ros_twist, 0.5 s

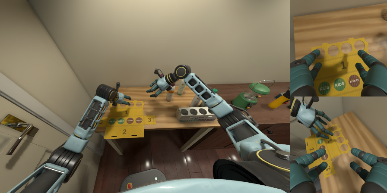R 547 -141 186, 25 65 -72, 84 -52 -17, 53, tips 19 -35 119, 19 35 120, -19 35 120, -19 -35 120. L 576 49 102, 46 -20 -87, -36 -93 2, 89, tips 19 53 131, 19 -52 132, -19 -52 132, -19 52 131. Base. Head -12 48. Camera 131 -17 617, 65 -14 -75, -21 -98 0

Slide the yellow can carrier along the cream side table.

right_twist: {linear: {x: 0.079, y: -0.025, z: -0.066}, angular: {x: -0.35, y: 0.12, z: -0.08}}
right_gripper: {position: 0.054}
right_thumb: {thumb_x: 0.000, thumb_y: -0.001, thumb_z: -0.001}
right_index: {index_x: 0.000, index_y: 0.006, index_z: -0.001}
right_middle: {middle_x: 0.000, middle_y: 0.006, middle_z: -0.001}
right_ring: {ring_x: 0.000, ring_y: -0.006, ring_z: -0.001}
left_twist: {linear: {x: 0.077, y: -0.039, z: -0.077}, angular: {x: 0.05, y: 0.05, z: 0.31}}
left_gripper: {position: 0.090}
left_thumb: {thumb_x: 0.000, thumb_y: 0.000, thumb_z: 0.000}
left_index: {index_x: 0.000, index_y: 0.000, index_z: 0.000}
left_middle: {middle_x: 0.000, middle_y: 0.000, middle_z: 0.000}
left_ring: {ring_x: 0.000, ring_y: 0.000, ring_z: 0.000}
cmd_vel: {linear: {x: 0.000, y: 0.000}, angular: {z: 0.000}}
head: {pan: 0.00, tilt: 0.00}
